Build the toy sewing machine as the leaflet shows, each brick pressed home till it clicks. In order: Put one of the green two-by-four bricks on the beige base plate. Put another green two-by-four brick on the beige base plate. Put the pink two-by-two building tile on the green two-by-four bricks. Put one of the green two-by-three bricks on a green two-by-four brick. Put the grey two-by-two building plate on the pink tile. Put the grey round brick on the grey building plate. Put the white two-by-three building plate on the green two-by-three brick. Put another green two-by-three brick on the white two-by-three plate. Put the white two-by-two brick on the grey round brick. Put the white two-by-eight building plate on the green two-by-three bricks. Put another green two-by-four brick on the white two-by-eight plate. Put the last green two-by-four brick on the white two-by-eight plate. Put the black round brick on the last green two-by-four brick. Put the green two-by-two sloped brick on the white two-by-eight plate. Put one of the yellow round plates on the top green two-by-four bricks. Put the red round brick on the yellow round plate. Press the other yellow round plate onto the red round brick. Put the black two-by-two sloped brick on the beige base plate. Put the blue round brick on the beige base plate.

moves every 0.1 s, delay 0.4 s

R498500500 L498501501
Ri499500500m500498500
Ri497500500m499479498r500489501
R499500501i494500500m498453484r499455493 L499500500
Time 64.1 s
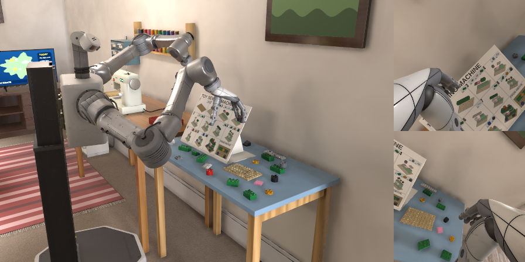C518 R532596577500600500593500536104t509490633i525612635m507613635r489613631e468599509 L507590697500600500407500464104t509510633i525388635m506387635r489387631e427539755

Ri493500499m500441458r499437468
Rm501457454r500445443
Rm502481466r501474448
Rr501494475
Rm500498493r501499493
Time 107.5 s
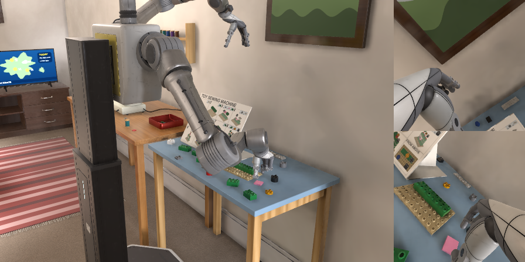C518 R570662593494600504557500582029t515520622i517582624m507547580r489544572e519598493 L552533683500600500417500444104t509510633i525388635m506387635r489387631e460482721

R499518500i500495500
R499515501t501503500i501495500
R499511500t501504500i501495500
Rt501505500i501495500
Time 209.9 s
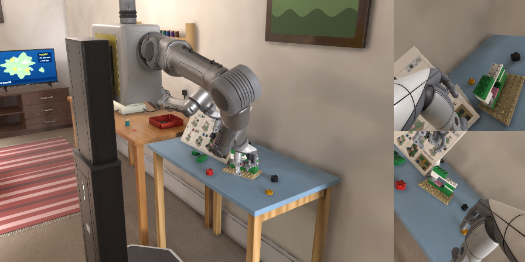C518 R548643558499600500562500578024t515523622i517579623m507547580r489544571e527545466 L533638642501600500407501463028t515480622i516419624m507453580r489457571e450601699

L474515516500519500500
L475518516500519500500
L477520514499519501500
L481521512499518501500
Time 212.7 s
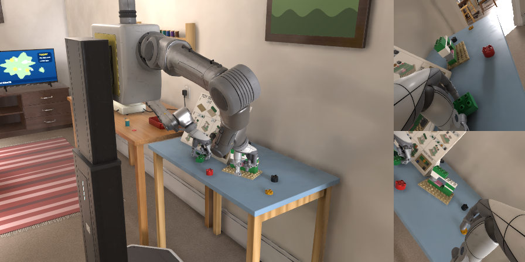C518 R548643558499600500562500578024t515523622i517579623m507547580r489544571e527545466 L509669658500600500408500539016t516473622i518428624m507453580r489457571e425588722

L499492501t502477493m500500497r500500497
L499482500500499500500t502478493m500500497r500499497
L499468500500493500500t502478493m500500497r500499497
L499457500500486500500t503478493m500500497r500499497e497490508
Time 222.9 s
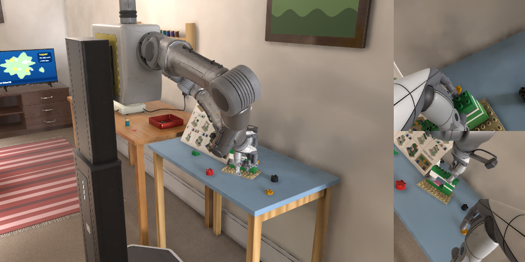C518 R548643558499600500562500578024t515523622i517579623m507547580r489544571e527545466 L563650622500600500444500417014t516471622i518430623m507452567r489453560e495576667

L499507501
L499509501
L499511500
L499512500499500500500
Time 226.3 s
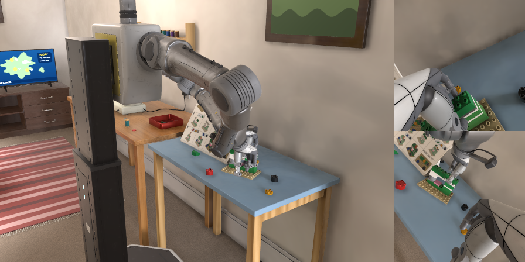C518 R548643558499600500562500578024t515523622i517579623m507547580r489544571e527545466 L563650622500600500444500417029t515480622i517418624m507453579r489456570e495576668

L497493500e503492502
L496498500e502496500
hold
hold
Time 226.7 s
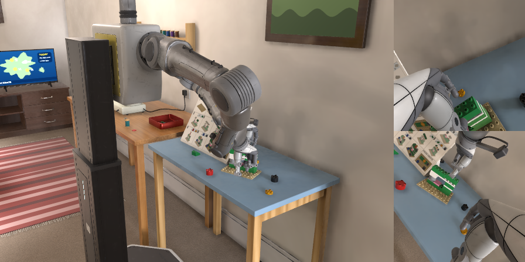C518 R548643558499600500562500578024t515523622i517579623m507547580r489544571e527545466 L563642622500600500445500417028t515480622i517418624m507453580r489457571e498570670

L499501500500500499500
hold
hold
L499507501t500497501i500504500
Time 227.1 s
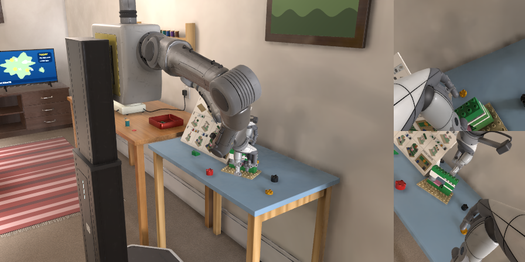C518 R548643558499600500562500578024t515523622i517579623m507547580r489544571e527545466 L562640622500600500445500417028t515480622i517418624m507453580r489457572e499568671

L499514502500499500500t500496501i500505500
L499518502i500505500
L499517501t501496500i501505500
L499514501500500500500t501496500i501505500
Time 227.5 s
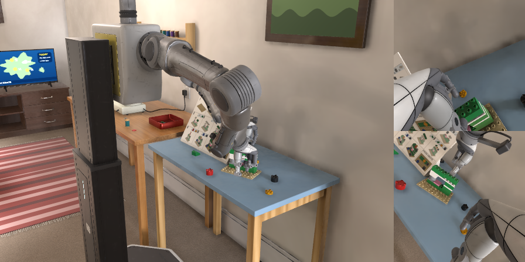C518 R548643558499600500562500578024t515523622i517579623m507547580r489544571e527545466 L563641622501600500445500417028t515480622i517418624m507453580r489457572e499568671

L499510500t501495499i501505500
L499506500t501495500i499500500
Lt501495500i500499500
Lt500492498i501508497m500500499r500500499
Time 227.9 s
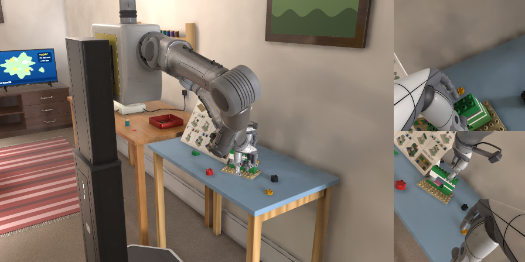C518 R548643558499600500562500578024t515523622i517579623m507547580r489544571e527545466 L563647622500600500446500416020t515476623i517425624m507453580r489457572e497571669

Lt501485495i503519492m500500497r500500497
Lt502479492i505525488m500500496
Lt501479492i504523489r500500497
Lt502478492i504523489m500500497r500500497
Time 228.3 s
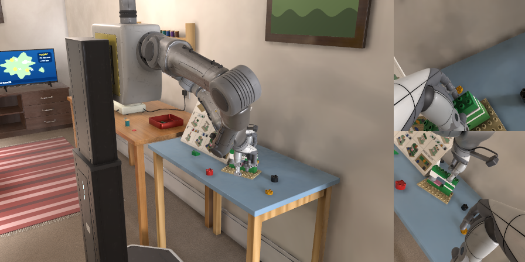C518 R548643558499600500562500578024t515523622i517579623m507547580r489544571e527545466 L563649622500600500446500416015t516471623i517425624m507453580r489457572e497573668

L499497500t502478493m500500497r500500497
L499495501t502478493i504522490m500500497r500500497
L499493501t502478493m500500497r500499497
L498492501t502478492m500500497r500499497
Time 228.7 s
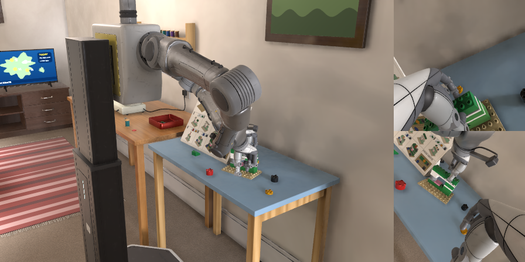C518 R548643558499600500562500578024t515523622i517579623m507547580r489544571e527545466 L563649622500600500446500416013t516470622i518429623m507453576r489457568e497573668

Lt503478492m500500497r500499497
L499498500t503478493m500500497r500499497
Lt503478493m500499497
Lt503478493r500499499
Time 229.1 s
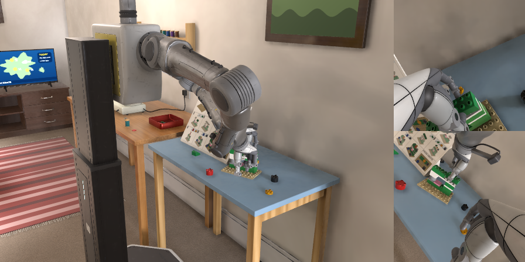C518 R548643558499600500562500578024t515523622i517579623m507547580r489544571e527545466 L563647622500600500446500416013t516470622i522429623m507453573r489456564e497572669

L499499500t503477493m500499499r500498499
L498494500e504492501
L497489499500501500500
L493490493500504500500
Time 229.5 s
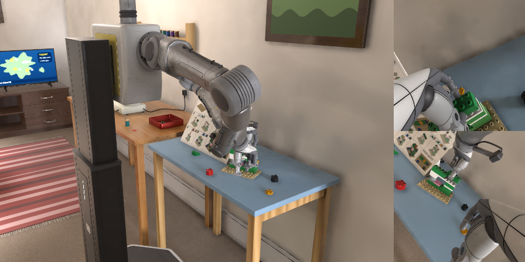C518 R548643558499600500562500578024t515523622i517579623m507547580r489544571e527545466 L563646622500600500446500416013t516470622i521429623m507453569r489455561e497571670

L487496485500506500500
L479504476500509500500
L473510468500512500500e500505491
L469516464500515500500e499508488
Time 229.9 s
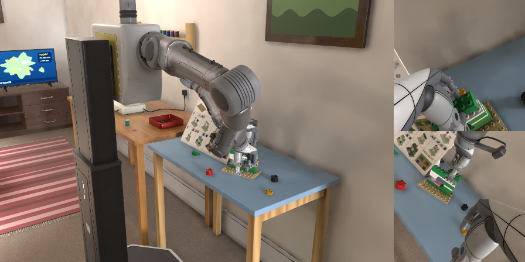C518 R548643558499600500562500578024t515523622i517579623m507547580r489544571e527545466 L563644622500600500445500416013t516470622i521429623m507452568r489453560e498569670

L468518461500516500500e492520486
L467520461500515500500e485531485
L468522463500515500500e479538484
L473525468500514500500e476538485
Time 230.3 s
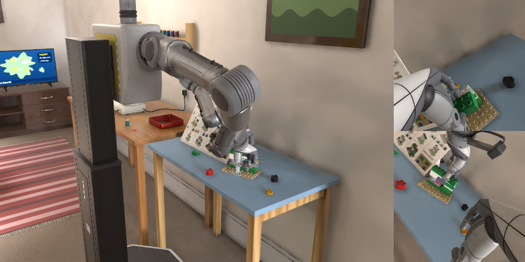C518 R548643558499600500562500578024t515523622i517579623m507547580r489544571e527545466 L554645611500600500433500425013t516470622i521429623m507452568r489453560e498571669

L478528475500512500500e474536486
L485527483499509500500e477529489
L491525491499506500500e480523492
L496520497e485517494
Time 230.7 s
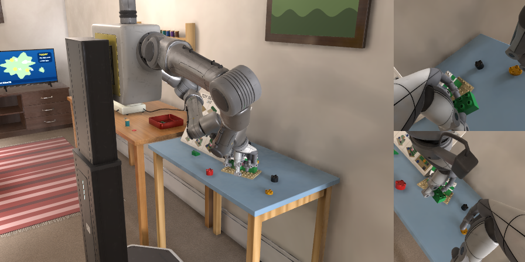C518 R548643558499600500562500578024t515523622i517579623m507547580r489544571e527545466 L541653596500600501419500442013t516470622i521429623m507452568r489453560e492582663

L498515500t505477492m500499499e489511496
Le495505498
L499503500
Lt506477492
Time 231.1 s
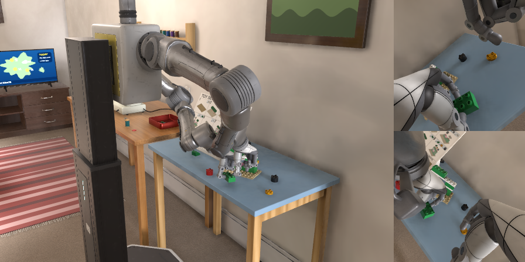C518 R548643558499600500562500578024t515523622i517579623m507547580r489544571e527545466 L536664589499600500412500452013t516470622i521429623m507452568r489453560e482595658

Lt506477492
Lt506477492
L499503500t506477492e498502498
L499506500t506477492e494506497
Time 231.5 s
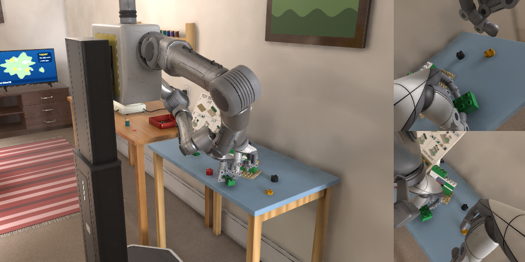C518 R548643558499600500562500578024t515523622i517579623m507547580r489544571e527545466 L536666589500600500412500452014t516470622i521429623m507451567r489453560e479598657

L499507500t507477492e493507496
L499506501t507477492e493506497
Lt507477492e496504498
Lt507477492
Lt507477492
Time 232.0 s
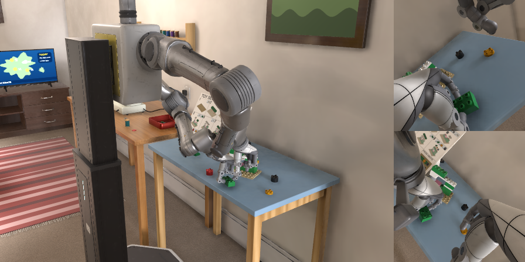C518 R548643558499600500562500578024t515523622i517579623m507547580r489544571e527545466 L536668589500600500412500452014t516470622i521429623m507451567r489453560e478600657

Lt507477492
Rt500498500i500502500 Lt506483495i501518492
Rt500497500i500503500 L499500500t502494499i500506498
Lt500501500i500500501
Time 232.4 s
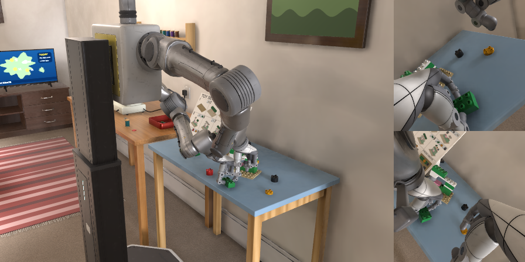C518 R548643558499600500562500578024t515523622i517579623m507547580r489544571e527545466 L536669590500600500413500452014t516470622i521429623m507451567r489453560e476602656

L499499500i500499500
hold
Lt500500499i500500499
Lt500502499i500498499
Lt499507500i499493500m500501504r500501503
R498501502500501499500 L499499500t498510500i497490499m500502507r500503507
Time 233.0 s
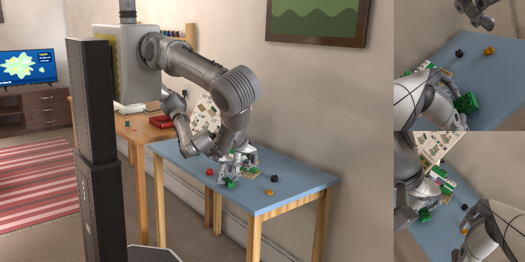C518 R548643558499600500562500578028t515520622i517581623m507547580r489544571e527545466 L536668589500600500412500452017t516472622i521428624m507451567r489453560e476602656

R496504507500503499500 L499493500t499506501i496493500m500501509r500503507
R494507514500506500500 L498487502m500501508r500502507
R490512525500510500500 L496486507i498500500m500500506r500501505
R486516535500514500500 L492489515
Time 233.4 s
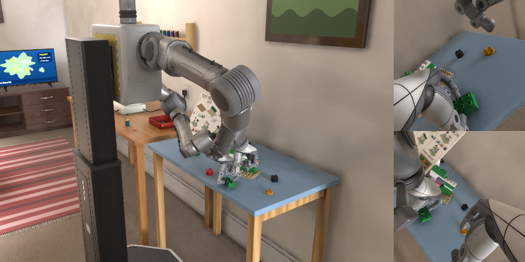C518 R548643558499600500562500578028t515520622i517581623m507547580r489544571e527545466 L536668589500600500412500452020t516474621i521425623m507451568r489453561e476602656

R482519542500517499500e493570527 L486491526e495498528
R481521544499518499500 L481491536500499500500e491498538
R482520541499516499500 L477491544500498500500e487497544
R485517536499514500500 L475491548e483497547
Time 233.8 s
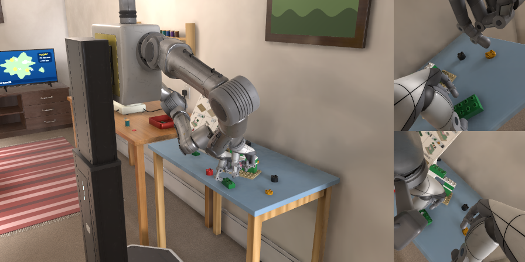C518 R546646564500600500569500573028t515520622i517581623m507547580r489544571e527555468 L536664590500600500412500452029t515481622i517418623m507453578r489457569e476601658

R488515527499512499500 L475488548500498500500e481494548
R491516519500509498500 L476485549e479491549
R495515510501505497500 L476485550497498502500e476488551
R498516501 L476485549e472485554
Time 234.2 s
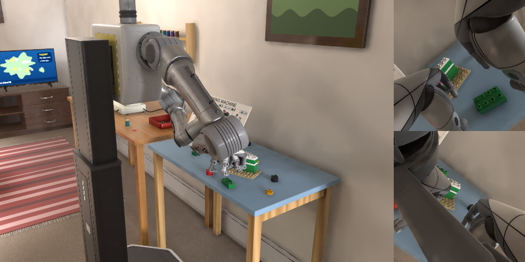C518 R540654581500600500584500555028t515520622i517582623m507547580r489544571e522584481 L529660604500600500413500451029t515480622i516418623m507453580r489457571e472601673

R502516495503498495500 L475483550490501501500e465480562
L475484554486501502500e458474569
L473488554e457472562
L473491551494499502500e460472551
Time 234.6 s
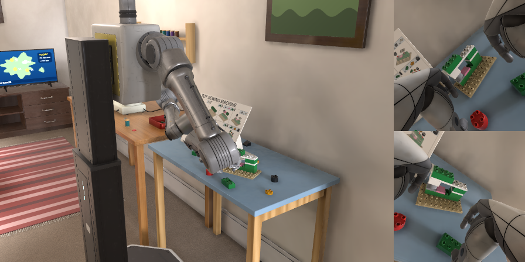C518 R535657591496600497591505541028t515520622i517582623m507547580r489544571e519599494 L519657624501600509415506447029t515480622i516418623m507453580r489457571e464600688

L475490550e461471544
L475491549e461470540
L477491545499499500500e462470535
L479492540499498500500e466471528
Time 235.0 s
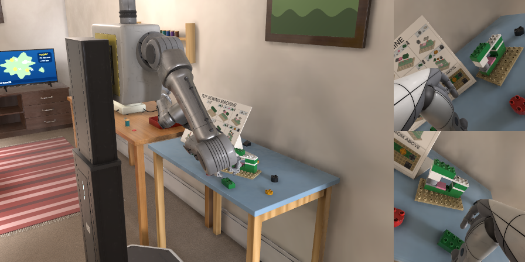C518 R536661590498600497591503541028t515520622i517582623m507547580r489544571e517599493 L510651642501600504415503447029t515480622i516418623m507453580r489457571e451592709

L483493533e472474521
L486495527e477478516
L490497519501499500500e484484511
L493498513
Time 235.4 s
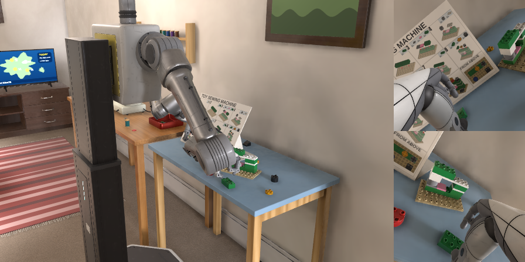C518 R536661590500600499591500542028t515520622i517582623m507547580r489544571e517598492 L499646664501600500416501446029t515480622i516418623m507453580r489457571e435581726

L496500506
hold
hold
hold
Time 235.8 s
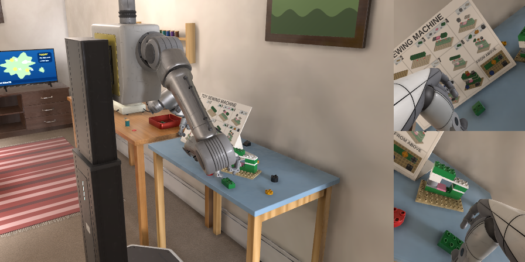C518 R536661590500600499591500543028t515520622i517582623m507547580r489544571e517598492 L493644675501600500417500444029t515480622i516418623m507453580r489457571e425572733

hold
hold
L499501499
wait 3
R501507498500502500500t501504500i500497500
R503513496501504500500t501505500i500495500
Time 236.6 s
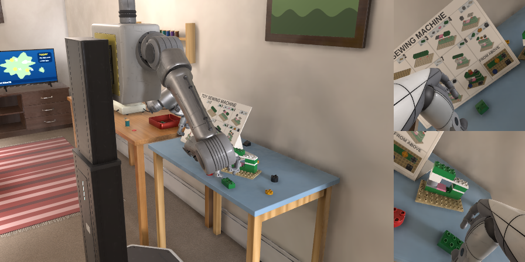C518 R536661590500600499591500543028t515520622i517582623m507547580r489544571e517598492 L493643677500600500417501444029t515480622i516418623m507453580r489457571e423571733

R503518496501504500500t501505500
R502518498t501504500i501495500
R501515499500501500500t501504500i501495500
R500510500t501504500
R499505500t501504500i500496500
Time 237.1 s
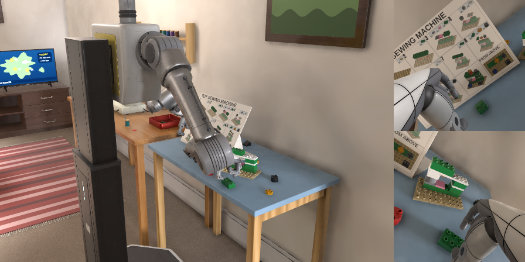C518 R537664589500600500592500539023t515524622i517578623m507547580r489544571e516599492 L493643677500600500417501444029t515480622i516418623m507453580r489457571e423572733

Rt500501500i500499500
R499501499t500508498i501492497m500500499r500500499
Rt501516495i503483493m500500496r500500497
Rt502522492i504478489
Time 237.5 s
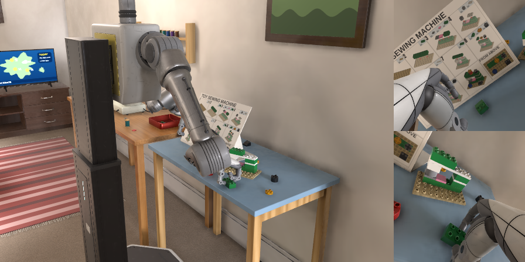C518 R537669589500600500592500538017t516528622i518573623m507547580r489544571e514600492 L493643677500600500417501444029t515480622i516418623m507453580r489457571e423572733

Rt502522493i504479490m500500497r500500497
R500500500t502523492i504479490m500500497r500500497
R500494500t502523493m500500497r500500497
R500487501t502523493m500500497r500500497
R503485505500498500500t502522493m500500497r500501497
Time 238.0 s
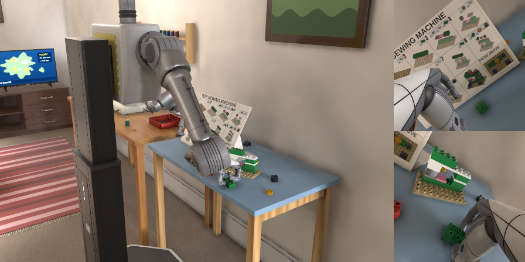C518 R537669589500600500592500538014t516529621i518571623m507547577r489544569e513600492 L493643677500600500417501444029t515480622i516418623m507453580r489457571e423572733

R508485511500494500500t502522492m500500497r500501497e519493504
R515482519500490500500t502522492m500500497r500501497e530491510
R521478528500487500500t502522492m500500497e537488515
R526474534500484500500t502522492m500501498r500501498e542485520
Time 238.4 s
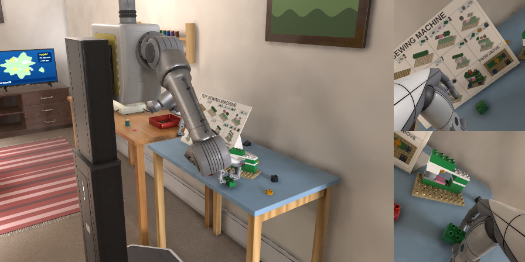C518 R537667589500600500592500538013t516530622i519571623m507547573r489544565e514600492 L493643677500600500417501444029t515480622i516418623m507453580r489457571e423572733

R527471537500483500500t502522492m500501498e545481522
R527471537500483500500t502522492m500501499r500502499e545478523 L499501499
R526473535501483500500t502522492e542476523
R524477530501485500500t502522492
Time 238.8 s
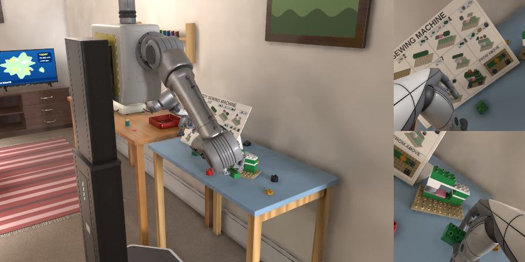C518 R543659596500600500587500549013t516530622i519571623m507547569r489545562e524597496 L493643677500600501417501444029t515480622i516418623m507453580r489457571e423572733

R520481526500488500500t502522492
R515485520500491500500t502522492
R511491516501493500500t502522492
R506500509501496500500t502522492
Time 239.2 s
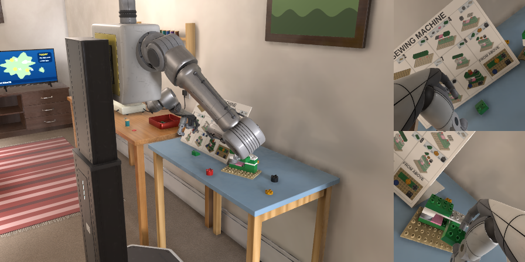C518 R554648611500600500573500569014t516530622i519571623m507548568r489547560e541589505 L493643677500600501417501444029t515480622i516418623m507453580r489457571e423572733

R502507503t502522492
R500507500500499500500t502522492
Rt502522492
Rt502522493
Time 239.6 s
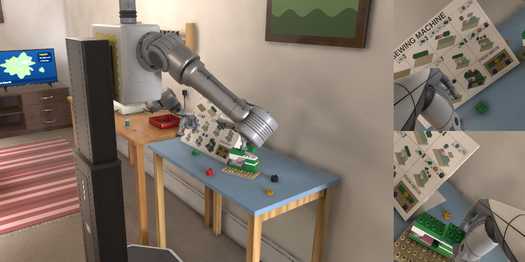C518 R561642619500600499563500578014t516530622i519571623m507548568r489547560e550583512 L493643677500600501417501444029t515480622i516418623m507453580r489457571e423572733

Rt502522493
Rt502522492
R502505500t502522492
R504510501t502522492
